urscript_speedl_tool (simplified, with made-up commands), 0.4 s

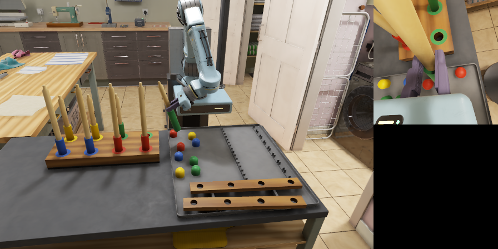R -66 442 926, -83 55 -9, -11 0 99, 18. Base. Camera 1478, 1 49 87, 100 -1 0

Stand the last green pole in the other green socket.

speedl(in_tool([0.125, 0.015, 0.146, 0.00, 0.69, -0.01]), a=5)
rq_move(255)
set_base([0.000, 0.000, 0.000])
